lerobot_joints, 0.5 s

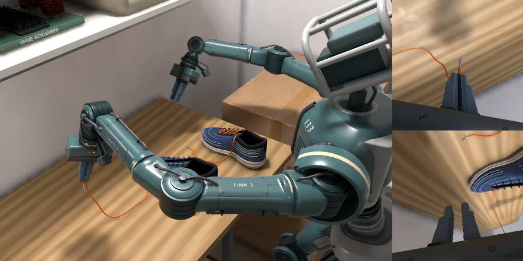R joints 89 33 -79 50 114 -77 -49, 648 -196 199, 17 58 -80, -91 41 10, 14. L joints 98 36 -85 60 75 -89 -22, 650 323 233, 31 16 -94, 66 68 33, 3. Torso joints 372. Base. Camera 24 884 919, 37 -73 -57, -90 -43 -3
{"right_j1.pos": 89.0, "right_j2.pos": 32.9, "right_j3.pos": -78.6, "right_j4.pos": 49.9, "right_j5.pos": 113.6, "right_j6.pos": -77.4, "right_j7.pos": -48.7, "right_grip.pos": 13, "left_j1.pos": 98.1, "left_j2.pos": 35.8, "left_j3.pos": -84.8, "left_j4.pos": 59.9, "left_j5.pos": 75.1, "left_j6.pos": -88.9, "left_j7.pos": -22.2, "left_grip.pos": 3, "t1.pos": 371.9, "forward.pos": 0.0, "left.pos": 0.0, "turn_left.pos": 0.0}

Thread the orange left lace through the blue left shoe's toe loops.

{"right_j1.pos": 88.5, "right_j2.pos": 33.4, "right_j3.pos": -78.6, "right_j4.pos": 51.7, "right_j5.pos": 113.3, "right_j6.pos": -76.5, "right_j7.pos": -47.7, "right_grip.pos": 13, "left_j1.pos": 95.2, "left_j2.pos": 21.4, "left_j3.pos": -79.1, "left_j4.pos": 57.6, "left_j5.pos": 79.0, "left_j6.pos": -95.8, "left_j7.pos": 19.2, "left_grip.pos": 0, "t1.pos": 372.2, "forward.pos": 0.0, "left.pos": 0.0, "turn_left.pos": 0.0}
